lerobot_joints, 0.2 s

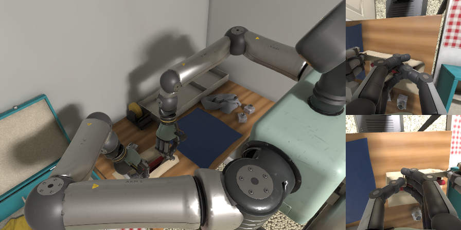R joints 94 5 -105 88 -65 17 85, 448 93 93, -21 20 -96, 1 98 20, 0, tips 0 -6 142, 23 4 145, 0 11 147, -23 5 145. L joints 98 55 -111 106 -68 21 50, 450 235 95, -21 -30 -93, 1 95 -31, 0, tips 0 -6 139, 23 5 141, 0 -17 149, -23 6 141. Torso joints 711. Base. Camera -5 495 886, 53 -50 -69, -70 -71 -3
{"right_j1.pos": 93.8, "right_j2.pos": 4.8, "right_j3.pos": -104.7, "right_j4.pos": 88.4, "right_j5.pos": -65.1, "right_j6.pos": 17.1, "right_j7.pos": 85.1, "right_grip.pos": 0, "right_thumb_x.pos": 0.0, "right_thumb_y.pos": -5.7, "right_thumb_z.pos": 142.3, "right_index_x.pos": 23.0, "right_index_y.pos": 3.9, "right_index_z.pos": 144.5, "right_middle_x.pos": 0.0, "right_middle_y.pos": 10.9, "right_middle_z.pos": 146.9, "right_ring_x.pos": -23.0, "right_ring_y.pos": 5.3, "right_ring_z.pos": 144.8, "left_j1.pos": 97.9, "left_j2.pos": 54.5, "left_j3.pos": -111.3, "left_j4.pos": 106.5, "left_j5.pos": -68.1, "left_j6.pos": 20.8, "left_j7.pos": 49.9, "left_grip.pos": 0, "left_thumb_x.pos": 0.0, "left_thumb_y.pos": -5.7, "left_thumb_z.pos": 139.3, "left_index_x.pos": 23.0, "left_index_y.pos": 5.3, "left_index_z.pos": 141.2, "left_middle_x.pos": 0.0, "left_middle_y.pos": -16.8, "left_middle_z.pos": 149.4, "left_ring_x.pos": -23.0, "left_ring_y.pos": 5.9, "left_ring_z.pos": 140.7, "t1.pos": 711.2, "forward.pos": 0.0, "left.pos": 0.0, "turn_left.pos": 0.0}

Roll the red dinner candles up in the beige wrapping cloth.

{"right_j1.pos": 93.8, "right_j2.pos": 4.8, "right_j3.pos": -104.7, "right_j4.pos": 87.9, "right_j5.pos": -65.1, "right_j6.pos": 17.5, "right_j7.pos": 84.7, "right_grip.pos": 0, "right_thumb_x.pos": 0.0, "right_thumb_y.pos": -1.0, "right_thumb_z.pos": 140.2, "right_index_x.pos": 23.0, "right_index_y.pos": 4.4, "right_index_z.pos": 144.5, "right_middle_x.pos": 0.0, "right_middle_y.pos": 3.5, "right_middle_z.pos": 143.9, "right_ring_x.pos": -23.0, "right_ring_y.pos": 5.2, "right_ring_z.pos": 144.8, "left_j1.pos": 97.9, "left_j2.pos": 54.2, "left_j3.pos": -111.3, "left_j4.pos": 105.8, "left_j5.pos": -68.3, "left_j6.pos": 21.2, "left_j7.pos": 49.7, "left_grip.pos": 0, "left_thumb_x.pos": 0.0, "left_thumb_y.pos": -18.1, "left_thumb_z.pos": 130.6, "left_index_x.pos": 23.0, "left_index_y.pos": 4.6, "left_index_z.pos": 141.2, "left_middle_x.pos": 0.0, "left_middle_y.pos": 7.4, "left_middle_z.pos": 139.9, "left_ring_x.pos": -23.0, "left_ring_y.pos": 6.0, "left_ring_z.pos": 140.5, "t1.pos": 711.2, "forward.pos": 0.1, "left.pos": 0.0, "turn_left.pos": 0.0}
